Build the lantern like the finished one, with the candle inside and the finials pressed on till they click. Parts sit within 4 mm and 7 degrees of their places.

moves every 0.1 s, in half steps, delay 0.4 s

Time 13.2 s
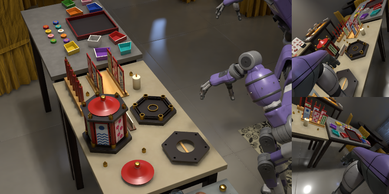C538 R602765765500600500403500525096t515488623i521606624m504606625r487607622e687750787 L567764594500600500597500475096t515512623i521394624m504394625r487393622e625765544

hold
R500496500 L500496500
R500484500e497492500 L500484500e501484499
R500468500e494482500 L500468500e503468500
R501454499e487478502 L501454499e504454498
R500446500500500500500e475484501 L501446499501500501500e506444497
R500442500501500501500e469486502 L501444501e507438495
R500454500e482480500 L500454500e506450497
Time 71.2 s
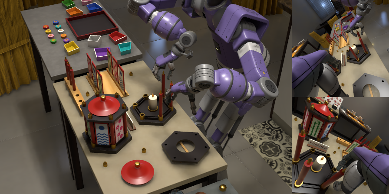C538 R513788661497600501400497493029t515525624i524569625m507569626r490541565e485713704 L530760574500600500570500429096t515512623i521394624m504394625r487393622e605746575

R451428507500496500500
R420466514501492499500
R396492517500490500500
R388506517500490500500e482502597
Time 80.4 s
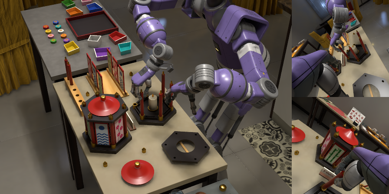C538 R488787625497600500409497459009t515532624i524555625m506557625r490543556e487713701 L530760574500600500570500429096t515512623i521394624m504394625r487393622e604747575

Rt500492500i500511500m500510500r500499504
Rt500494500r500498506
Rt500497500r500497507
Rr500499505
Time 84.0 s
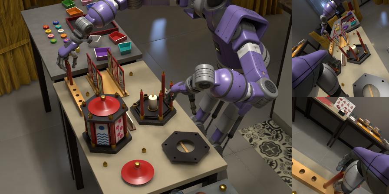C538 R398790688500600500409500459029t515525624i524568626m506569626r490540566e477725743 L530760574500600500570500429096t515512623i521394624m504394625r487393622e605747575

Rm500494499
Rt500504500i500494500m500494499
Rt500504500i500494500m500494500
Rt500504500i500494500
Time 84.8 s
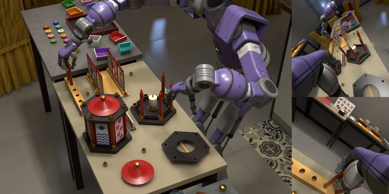C538 R398791688500600500409500459012t515532624i524558626m506559626r490540566e477725743 L530760574500600500570500429096t515512623i521394624m504394625r487393622e605747575

Rt501516495i498497497m500496497r500500497
Rt501514496i499495498m500495498r500500497
R500498500i498493498m499494497r500500497
R500480500m499493497r500500497
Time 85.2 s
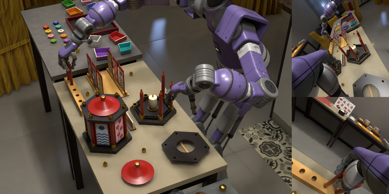C538 R398791688500600500409500459010t515531625i524555626m506557625r490540566e477725743 L530760574500600500570500429096t515512623i521394624m504394625r487393622e605747575

R501460499r500500497
R503440497r500500497
R510432495e501460511
R530422481r500501497e505448521
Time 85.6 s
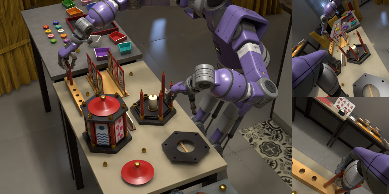C538 R398791688500600500409500459008t515534624i524556626m506557625r490540562e477725743 L530760574500600500570500429096t515512623i521394624m504394625r487393622e605747575

R555424469e507442522
R570426461
R577430456r500501499
R578434455
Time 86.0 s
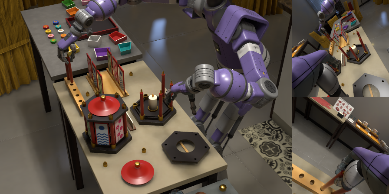C538 R399778687499600500409500459008t515534624i524556626m506557625r490541559e478719745 L530760574500600500570500429096t515512623i521394624m504394625r487393622e604747575

R578434455500500500500
R580432453e513454498
R581436455e514450491
R588446456
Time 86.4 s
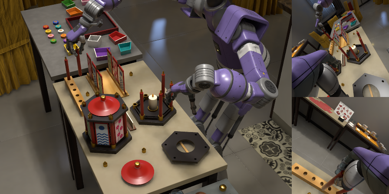C538 R416761678499600500409499459008t515534624i524556626m506557625r490542556e480705751 L530760574500600500570500429096t515512623i521394624m504394625r487393622e604747575

R594462461500500500500
R602490468
R602512476
R600536485500500500500e503492494
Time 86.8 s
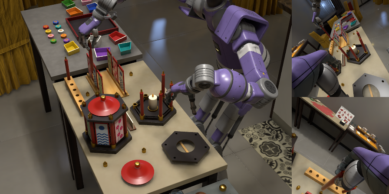C538 R434747668498600500409498459008t515534624i524556626m506557625r490542556e483696750 L530760574500600500570500429096t515512623i521394624m504394625r487393622e604747575

R599552492e501494490
R592560497e496504486
R593564498500500500500e493508478
R593566498e491514465
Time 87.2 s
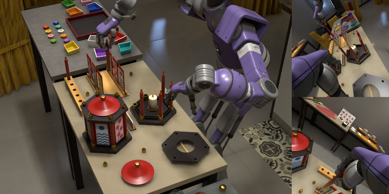C538 R456749663497600500409497459008t515534624i524556626m506557625r490542556e484692749 L530760574500600500570500429096t515512623i521394624m504394625r487393622e604747575

R589562497e491514457
R588568498
R582568499
R555564499
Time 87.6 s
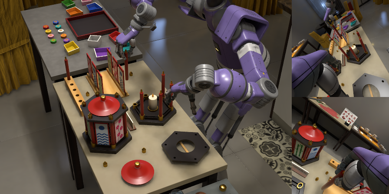C538 R475762662496600499409497459008t515534624i524556626m506557625r490542556e483693744 L530760574500600500570500429096t515512623i521394624m504394625r487393622e604747575

R523550499
R507532501e496514486
hold
Rt500512496m500495498r500501500
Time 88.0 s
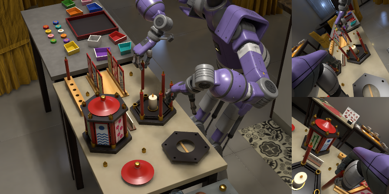C538 R491776662497600499409497459008t515534624i524556626m506557625r490542556e481700733 L530760574500600500570500429096t515512623i521394624m504394625r487393622e604747575

hold
R500498500501500501500
hold
hold
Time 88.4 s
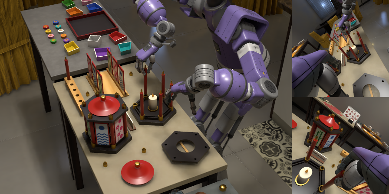C538 R492780662497600500409497459008t515534624i524556626m506557625r490542556e480701731 L530760574500600500570500429096t515512623i521394624m504394625r487393622e604747575

hold
R498502496
R498502493
hold
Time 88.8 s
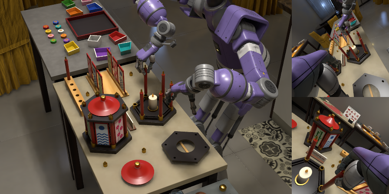C538 R492780662496600500409497459008t514534624i523556626m506557625r490543556e480701731 L530760574500600500570500429096t515512623i521394624m504394625r487393622e604747575

hold
hold
hold
hold
R499504499
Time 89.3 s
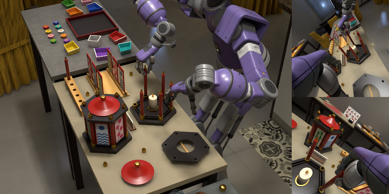C538 R492780661496600500409497459008t514534624i523556626m506557625r490543556e480701730 L530760574500600500570500429096t515512623i521394624m504394625r487393622e604747575

R499508499
R500518500
R500526500
R500530500
R500528500
R500516500
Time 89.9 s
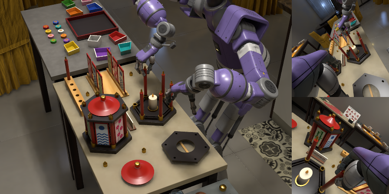C538 R492781661496600500409497459008t514534624i523556626m506557625r490543556e480702730 L530760574500600500570500429096t515512623i521394624m504394625r487393622e604747575

hold
R500500500
hold
Rt501509498i499495498m500495498
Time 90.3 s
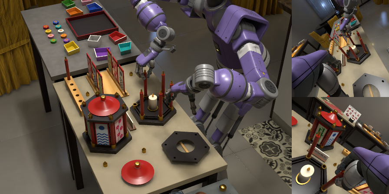C538 R492787661496600500409497459008t514534624i523556626m506557625r490543556e479707728 L530760574500600500570500429096t515512623i521394624m504394625r487393622e604747575

Rt500503499i500498499m500498499
Rt500499500i500501500m500501500
Rt500499500i500502500m500502500
Rt500499500i500502500m500502500
Rt500498500i500502500m500502500
Rt500494500i500507500m500506500r500499501
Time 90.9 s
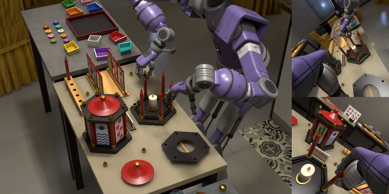C538 R492787661496600500409497459010t514533624i524557626m506558626r490543556e479707728 L530760574500600500570500429096t515512623i521394624m504394625r487393622e604747575

Rt501492500i500510500m500508500r500499505
Rt501495500r500497506
Rr500498507
Rr500499505
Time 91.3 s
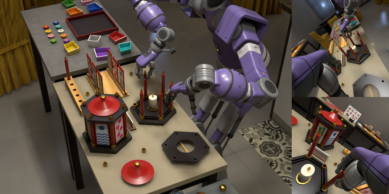C538 R492787661496600500409497459016t514530624i524560626m506562626r490543556e479707728 L530760574500600500570500429096t515512623i521394624m504394625r487393622e604747575

hold
R500498500
R500480500r500500501
R499458501e508466510
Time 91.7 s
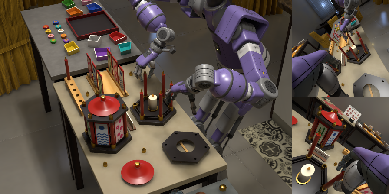C538 R492787661496600500409497459028t515525624i524568626m506568626r490540563e479707728 L530760574500600500570500429096t515512623i521394624m504394625r487393622e604747575

R490432505e510448528 Le500502500
R475422510e512450546
R444442520499502499500e509468568
R417480533499504499500
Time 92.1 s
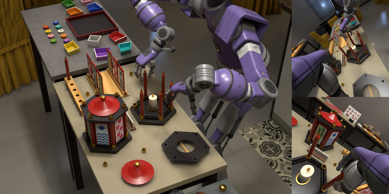C538 R492785661496600500409497459029t515525624i524569626m506568626r490540566e479706729 L530760574500600500570500429096t515512623i521394624m504394625r487393622e604747575

R403502539501506499500
R400504539500506500500
R400504539500506500500
R397506539500506500500e505514551
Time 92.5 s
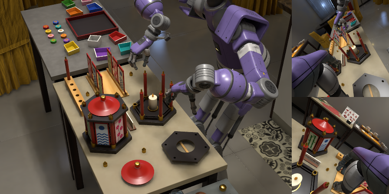C538 R481772665497600500408497461029t515525624i524569626m506568626r490540566e482697743 L530760574500600500570500429096t515512623i521394624m504394625r487393622e604747575

R400506539500504500500e506512538
R397506539500504500500e506508529
R400506539500506500500
R401502538499506499500
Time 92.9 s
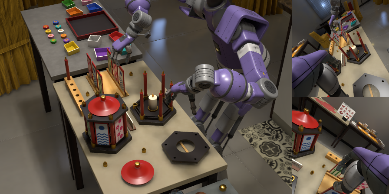C538 R460773674498600500407498464029t515525624i524569626m506568626r490540566e482701755 L530760574500600500570500429096t515512623i521394624m504394625r487393622e604747575

R403506539499506499500
R399506541
R400506539500504500500e494512489
R401506538500506500500
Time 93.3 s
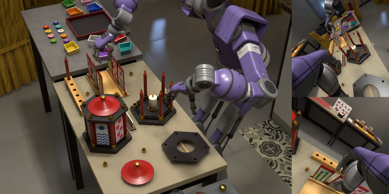C538 R441774681499600500405499467029t515525624i524569626m506568626r490540566e483703759 L530760574500600500570500429096t515512623i521394624m504394625r487393622e604747575

R400504536500506500500
R399508538500506500500
R401510538500506503500
R408520536500504503500
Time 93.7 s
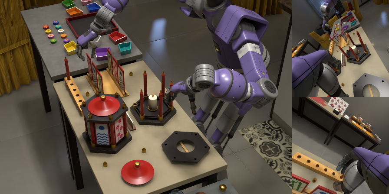C538 R417775690500600500404500471029t515525624i524569626m506568626r490540566e482707758 L530760574500600500570500429096t515512623i521394624m504394625r487393622e604747575

R438542524
R472562510500502500500
R493562502
R499552499e499520486
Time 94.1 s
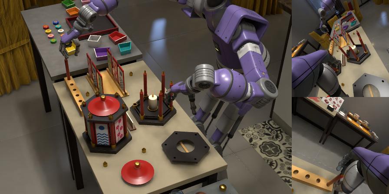C538 R399777697500600500403500475029t515525624i524569626m506568626r490540566e479712752 L530760574500600500570500429096t515512623i521394624m504394625r487393622e604747575

R499530499e500510492
hold
hold
hold
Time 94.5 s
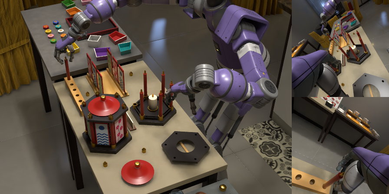C538 R393790700501600500403501476029t515525624i524569626m506568626r490540566e478723745 L530760574500600500570500429096t515512623i521394624m504394625r487393622e604747575

Rt500502500i500496500m500497500
Rt500505500i500494500m500494500
Ri500494500
Rt500504500i500494499m500494499
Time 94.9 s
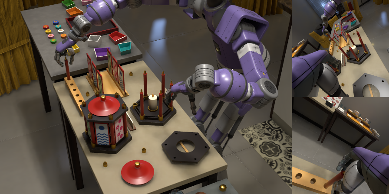C538 R392791699500600500403500476029t515525624i524569626m506568626r490540566e477723744 L530760574500600500570500429096t515512623i521394624m504394625r487393622e604747575

Rt500504500i500494500m500494500
Ri500495500m500495500
Rt500504500i500495500m500495500
Rt500499500i500494500m500499500
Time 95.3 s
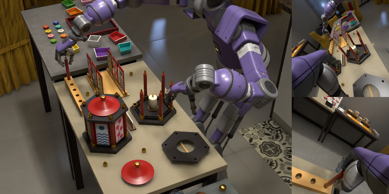C538 R393791699500600500403500476018t515529624i524563626m506563626r490540566e477723744 L530760574500600500570500429096t515512623i521394624m504394625r487393622e604747575

Ri500494500
Rt500506499i499498499m500497499
Rt501512497i499498498m500495498r500500497
Rt501512497i499499498
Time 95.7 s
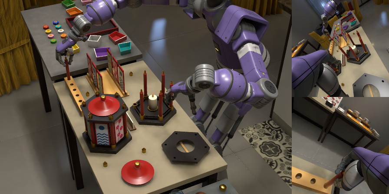C538 R393791699500600500403500476010t515531625i524556626m506557626r490540566e477723744 L530760574500600500570500429096t515512623i521394624m504394625r487393622e604747575

R500498500t501511497i499496498m500494497r500500497
R500480500r500500497
R501458499r500500497
R504440496r500500497
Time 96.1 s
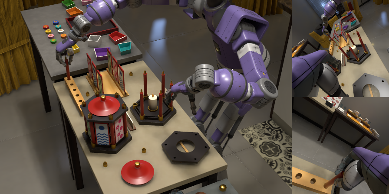C538 R393791699500600500403500476008t515533624i524555625m506557626r490540564e477723744 L530760574500600500570500429096t515512623i521394624m504394625r487393622e604747575

R509434487
R529448456t501511497r500501497
R547470424i499495499m499493497e503462484
R558486406r500501498e503464470
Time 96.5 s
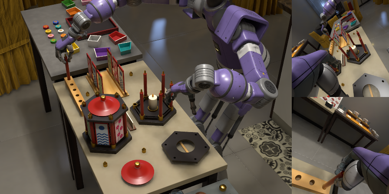C538 R393786699500600500403500476008t515533624i524555625m506557626r490540561e478721745 L530760574500600500570500429096t515512623i521394624m504394625r487393622e604747575

R560492403501500501500t501513496i498494498r500501498e502470462
R560496403m500492497e502480456
R560496403r499501499e503482449
R565498407
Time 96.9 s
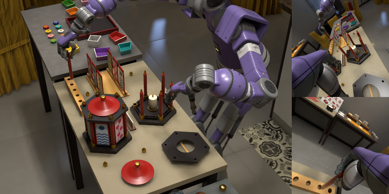C538 R401776685500600500403500476008t516533624i524555626m506557626r490541557e478712743 L530760574500600500570500429096t515512623i521394624m504394625r487393622e604747575

R571496413t500512496i499495498r500501500
R582498421t500511497m500494497
R590496436499500501500t500510497i499496498e509476473
R602496449t500512497m500493497e510466480 L500500500
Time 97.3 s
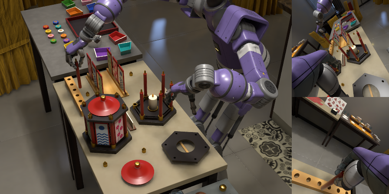C538 R414775665499600501403499476007t516533624i524555625m506556626r489543556e479708733 L530760574500600500570500429096t515512623i521394624m504394625r487393622e604747575

R606498466i499495498
R612502477t500513496m499492496
R611500484
R611500487t500513496e512474481
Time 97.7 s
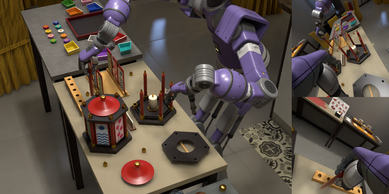C538 R431774652498600500403498476008t516533624i524555625m506557626r490543556e480705727 L530760574500600500570500429096t515512623i521394624m504394625r487393622e604747575

R614500487503500500500m500492496
R614504487
R607510489
R570524494500500500500e497524476
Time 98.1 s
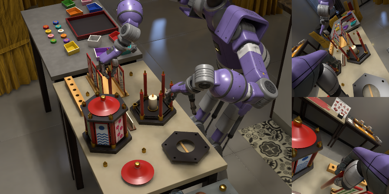C538 R457774647498600500403498476007t516534624i524555625m506557626r490543556e482698724 L530760574500600500570500429096t515512623i521394624m504394625r487393622e604747575

R537536495e489540485
R510530498e494528492
R501512499
hold
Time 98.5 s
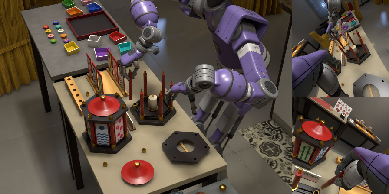C538 R477776645497600501403497476007t516534624i524555625m506557626r490543556e484696718 L530760574500600500570500429096t515512623i521394624m504394625r487393622e604747575

hold
hold
R500500500
hold
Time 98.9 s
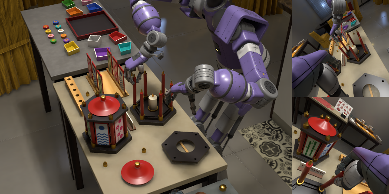C538 R480780645497600501403497476007t516534624i524555625m506557626r490543556e483701716 L530760574500600500570500429096t515512623i521394624m504394625r487393622e604747575

hold
R501504501
R500506503
R500508503
R501510501
R501516501
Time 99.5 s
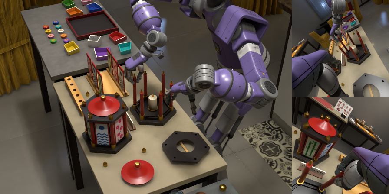C538 R480781645497600501403497476007t516534624i524555625m506557626r490543556e483701716 L530760574500600500570500429096t515512623i521394624m504394625r487393622e604747575

R500522500e494526497
R500526500e492534500
R500524500e492532503
R500516500
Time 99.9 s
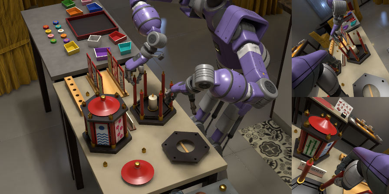C538 R480783645497600501403498476007t516534624i524555625m506557626r490543556e483703716 L530760574500600500570500429096t515512623i521394624m504394625r487393622e604747575

R500506500
hold
hold
Rt499510497i499496499m500493497
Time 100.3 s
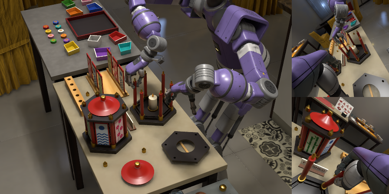C538 R480787645497600501403498476007t516534624i524555625m506557626r490543556e482708716 L530760574500600500570500429096t515512623i521394624m504394625r487393622e604747575

Rt500503499i500499500m500498499
Rt500499500i500501500m500501500
Rt500499500i500501500m500501500
Rt500498500i500502500m500502500
Rt500498500i500503500m500502500
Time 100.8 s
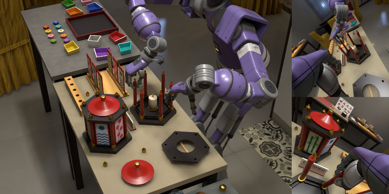C538 R480788645497600501403497476008t515533624i524555625m506557626r490543556e481709716 L530760574500600500570500429096t515512623i521394624m504394625r487393622e604747575

Rt500495500i500508500m500507500r500499502
Rt500493500i500511500m500510500r500499505
Rt500495500r500499505
Rt500498500i499504500m500504499r500499505
Rr500499505
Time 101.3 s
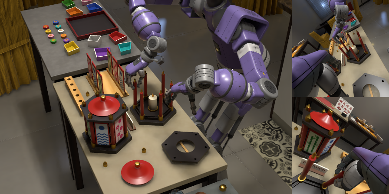C538 R480788645497600501403498476013t515531625i524558625m506559626r490543556e481709716 L530760574500600500570500429096t515512623i521394624m504394625r487393622e604747575

Rr500499504
R500498500r500499503
R500482500
R499460501
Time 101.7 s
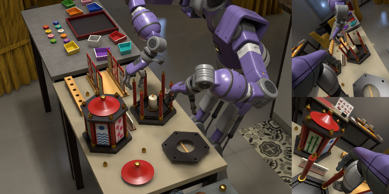C538 R480788645497600501403498476029t515525625i524568625m506569625r490542562e481709716 L530760574500600500570500429096t515512623i521394624m504394625r487393622e604747575

R495434509
R491422522500498500500
R477448549500494500500e498462568
R464486578501492499500e492482595
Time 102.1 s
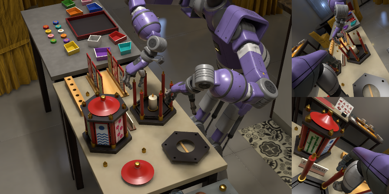C538 R480785645497600500403497476029t515525625i523568625m506569625r490540566e482706717 L530760574500600500570500429096t515512623i521394624m504394625r487393622e604747575

R457510593500492497500e491502611
R455516594500492497500e497512613
R457518593501492499500e505516607
R457518593501490499500e514518610
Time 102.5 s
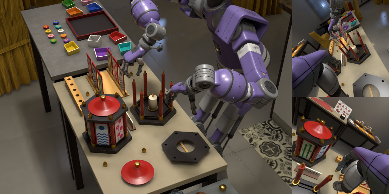C538 R478773650497600500404497474028t515525625i523568625m506569625r490540566e481700725 L530760574500600500570500429096t515512623i521394624m504394625r487393622e604747575

R457516593499490499500e524516611
R457518596499492499500
R458516591500492500500
R460516586501492499500e537540593
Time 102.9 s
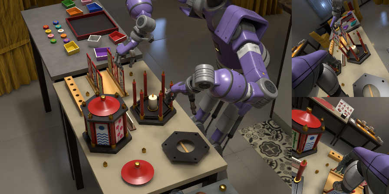C538 R468776670499600501405499468028t515525625i523568625m506569625r490540566e481702748 L530760574500600500570500429096t515512623i521394624m504394625r487393622e604747575

R467512570501494499500
R476510551500496500500
R487504526
hold
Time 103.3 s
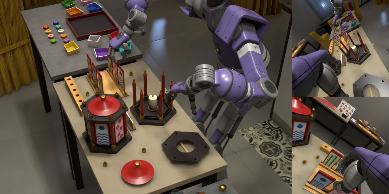C538 R459779690499600500408499461028t515525625i523568625m506569625r490540566e487707771 L530760574500600500570500429096t515512623i521394624m504394625r487393622e604747575

R500500500
hold
hold
R500514500t500502500i500498500m500499500
